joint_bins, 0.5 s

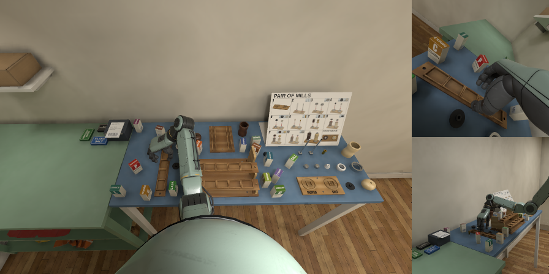R joints -14 27 78 39 -96 -74, 591 266 60, 0 3 -100, -10 99 3, 45, tips 19 24 149, 31 89 150, 8 88 150, -13 48 79. Torso joints 722. Base. Head 5 50. Camera 107 6 837, 64 5 -77, 8 -100 0

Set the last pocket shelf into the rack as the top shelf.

128 126 113 127 141 117 100 128 128 128 128 128 128 128 128 128 128 128 128 128 128 128 128 128 128
